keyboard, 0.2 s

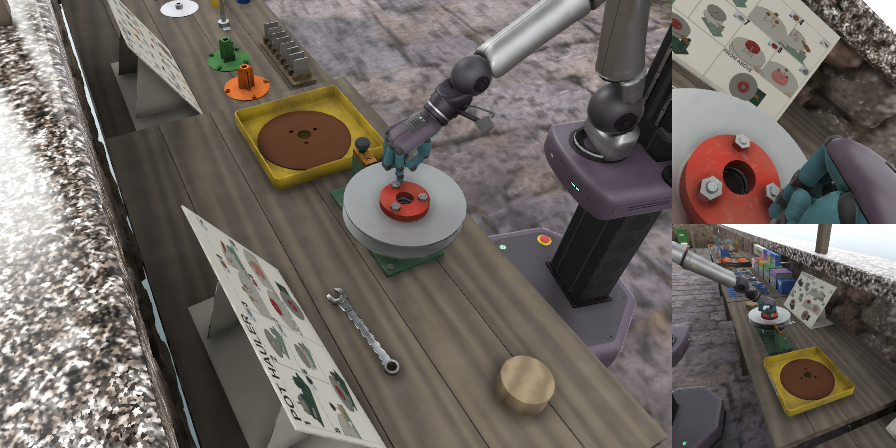R 137 746 828, -14 99 -7, -88 -16 -44, 0, tips 21 44 80, 17 47 124, 6 43 74, -10 40 66, -22 39 60. Base. Camera 1674, 1 73 68, 100 -1 0

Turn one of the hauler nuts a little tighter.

> a2 s9 index 0 -1 -1 B 0 0 -0.1
